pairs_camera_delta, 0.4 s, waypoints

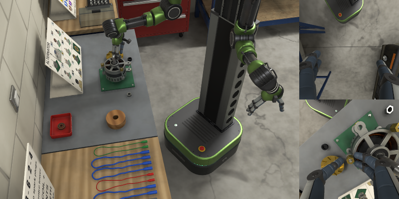R -178 -271 1955, 1 68 73, -37 68 -63, 23, tips 0 -21 146, 12 20 146, -12 19 147. L 525 48 1499, 3 65 76, 100 -6 2, 126, tips 0 75 145, 12 -74 147, -12 -74 147. Base. Camera 1439, -3 -65 -76

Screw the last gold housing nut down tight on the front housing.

R: position x=-1 y=+1 z=+0 rotation rx=-0.6 ry=-14.9 rz=-17.5 grip=-1 thumb thumb_x=+0 thumb_y=-1 thumb_z=-1 index index_x=+0 index_y=+0 index_z=+0 middle middle_x=+0 middle_y=+0 middle_z=+0 | L: position x=+0 y=+0 z=+0 | base forward=+0 left=+0 turn_left=+0.0
